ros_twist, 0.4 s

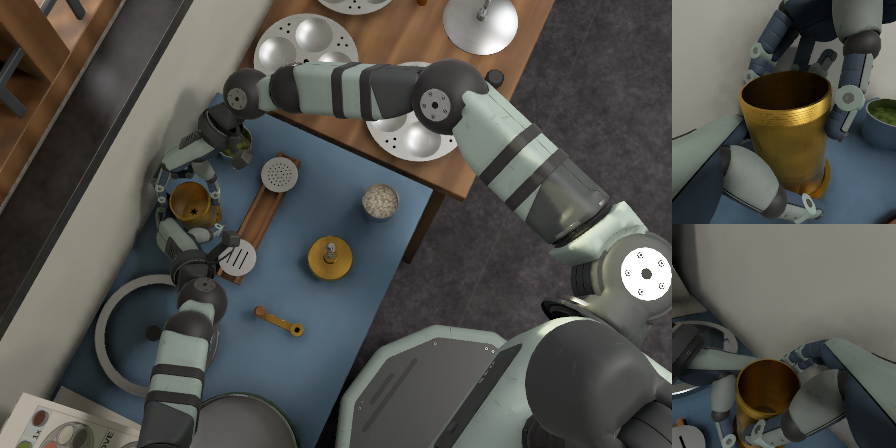R 616 -5 87, -35 50 -79, 82 58 0, 61, tips 12 -1 104, 20 72 106, 5 72 105, -9 34 55. L 608 -1 16, 13 -66 -74, -98 -20 1, 64, tips 12 0 105, 20 -77 106, 6 -77 105, -9 -36 46. Base. Camera 252 124 1272, 13 -19 -97, -80 -61 1

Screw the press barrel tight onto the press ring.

right_twist: {linear: {x: -0.003, y: -0.001, z: 0.000}, angular: {x: -0.01, y: 0.00, z: -0.18}}
right_gripper: {position: 0.056}
right_thumb: {thumb_x: -0.001, thumb_y: -0.002, thumb_z: -0.001}
right_index: {index_x: 0.000, index_y: -0.014, index_z: 0.000}
right_middle: {middle_x: 0.000, middle_y: -0.013, middle_z: -0.001}
right_ring: {ring_x: 0.000, ring_y: 0.000, ring_z: 0.000}
left_twist: {linear: {x: 0.000, y: 0.000, z: 0.000}, angular: {x: 0.00, y: 0.00, z: 0.00}}
left_gripper: {position: 0.049}
left_thumb: {thumb_x: 0.003, thumb_y: -0.002, thumb_z: 0.000}
left_index: {index_x: 0.000, index_y: 0.000, index_z: 0.000}
left_middle: {middle_x: 0.000, middle_y: 0.000, middle_z: 0.000}
left_ring: {ring_x: 0.000, ring_y: 0.000, ring_z: 0.000}
cmd_vel: {linear: {x: 0.000, y: 0.000}, angular: {z: 0.000}}
